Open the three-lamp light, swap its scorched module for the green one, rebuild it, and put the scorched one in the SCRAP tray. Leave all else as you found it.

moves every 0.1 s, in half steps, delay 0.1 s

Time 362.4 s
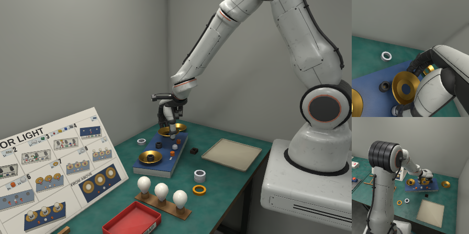C522 R487624516500600503464497593089t521511676i534621678m509622678r485559583l469558575e562484447

R457514478
R461518479
R472522484500500500500
R486526492
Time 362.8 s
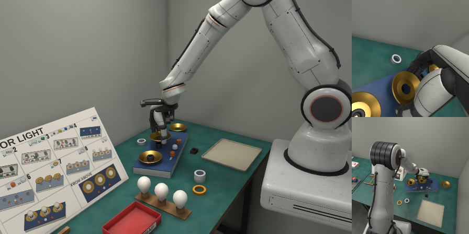C522 R479628513501600503464498593088t522512676i533621678m509622678r485559583l469558575e556487447

R497526497
R503524499
R503520499
R502516501
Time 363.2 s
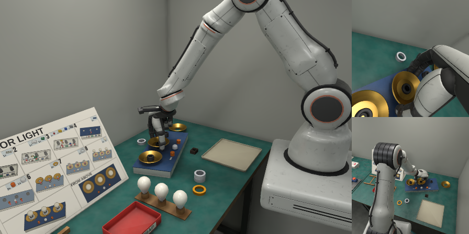C522 R478635512501600503464498593088t522512676i533621678m509622678r485559583l469558575e551490449

R502512501
hold
hold
hold
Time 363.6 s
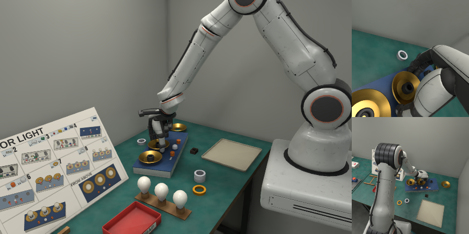C522 R478637512501600503464498593088t522512676i533621678m509622678r485559583l469558575e550491450

Rt500505500i500498500
Rt500502500i500499500m500499500
Rt500499500i500501500m500501500
Rt500499500i500501500m500502500
Rt500498500i500502500m500502500
Rt500497500i500503500m500503500
Rt500494500i500506500m500505500r500499502l500499502
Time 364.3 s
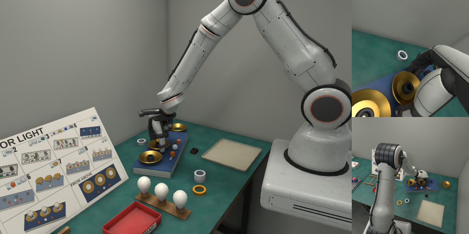C522 R478637512501600503464498593092t522510676i534622678m509624678r485559583l469558575e550491450

Rt500492500i500508500m500507500r500497504l501498504
Rt500494500r501497505l501497504
Rt500497500r500498505l501498504
R502496501l501499503
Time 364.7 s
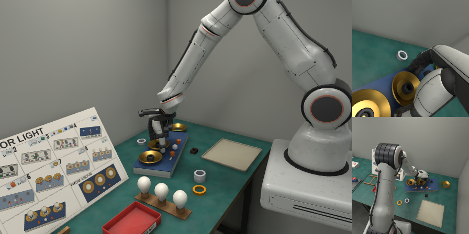C522 R478637512501600503464498593107t522502676i534630678m509631678r486557587l470556578e550491450

R503480499r500500503
R505462504r500500503l501500502
R513458527500504500500l500500502
R524464557500508500500r500501502l500500502
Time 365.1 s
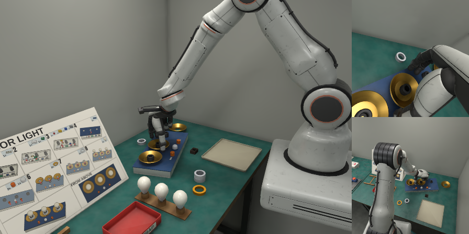C522 R478632512501600503464497593109t521501676i534631678m509631678r486556591l470555582e553489448

R533484583500512500500r500501502l500501502
R537500598499516502500
R540508601499518502500
R540508601502518501500
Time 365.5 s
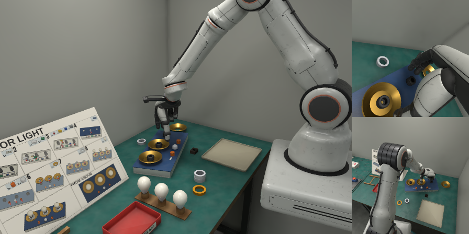C522 R485629529500600502473498596109t522501676i534631678m509631678r486557594l470555584e556490455

R542508604502518501500
R542510604502520501500
R539508600502518501500
R536508595502516501500
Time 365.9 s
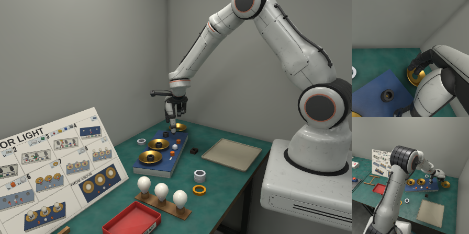C522 R493631552500600502487498599109t521501676i534631678m509631678r486557594l470555585e556496465

R532506580504514502500
R526506567504510500500
R520504551503506499500
R514502534502504501500
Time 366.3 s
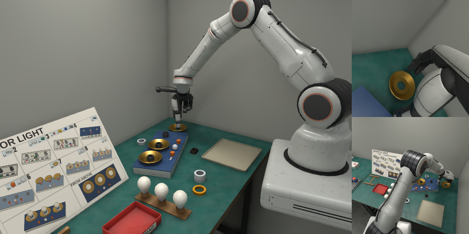C522 R500633570500600502497498600109t521501676i534631678m509631678r486557594l470555585e557503475

R507498516
hold
R501498498
hold
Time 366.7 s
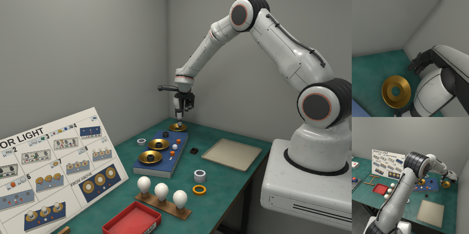C522 R502634575500600502498498600109t522501676i534631678m509631678r486557594l470555585e558505477

R499500497
R492510499
R487520499
R489526500
